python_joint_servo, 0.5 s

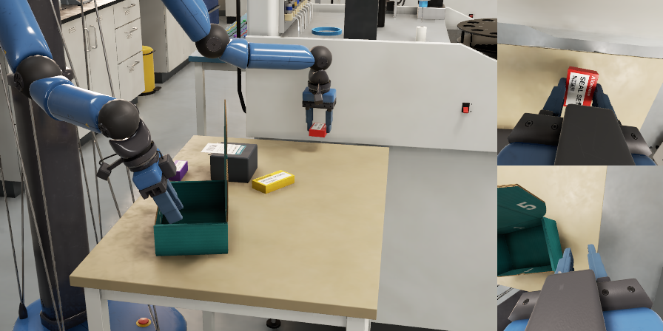R joints 3 33 60 23 -84 -50, 665 -157 159, 17 39 -91, 74 -66 -14, 29. L joints 54 26 59 -7 -82 65, 366 654 74, -6 12 -99, 89 46 0, 48. Torso joints 803. Base. Camera 1661 -925 746, -66 65 -37, 70 71 -1
right.servo_j([0.051, 0.570, 1.056, 0.408, -1.465, -0.870])
right.gripper.move(0.029)
left.servo_j([0.941, 0.462, 1.027, -0.125, -1.429, 1.127])
left.gripper.move(0.048)
torso.move(0.803)
base.move(0.000, 0.000, 0.000)

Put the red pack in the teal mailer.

right.servo_j([0.051, 0.569, 1.057, 0.408, -1.466, -0.869])
left.servo_j([0.814, 0.197, 1.566, -0.111, -1.678, 0.878])
left.gripper.move(0.044)
